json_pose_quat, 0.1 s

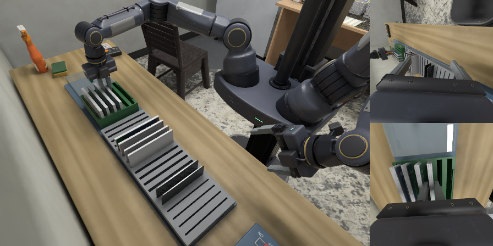R 558 -422 897, -2 -1 -100, -100 1 2, 16. L 387 193 980, 0 -70 -71, 1 71 -70, 103. Base. Camera 777 316 1449, -45 -52 -73, -77 64 2
{"right": {"position": [0.558, -0.422, 0.897], "rotation": [0.008, 0.705, -0.709, -0.002], "gripper": 0.016}, "left": {"position": [0.387, 0.193, 0.980], "rotation": [0.001, 0.004, 0.925, -0.379], "gripper": 0.103}, "base": [0.000, 0.000, 0.000]}

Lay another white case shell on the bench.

{"right": {"position": [0.558, -0.421, 0.908], "rotation": [0.009, 0.705, -0.709, -0.002]}, "left": {"rotation": [0.002, 0.004, 0.925, -0.380], "gripper": 0.104}}
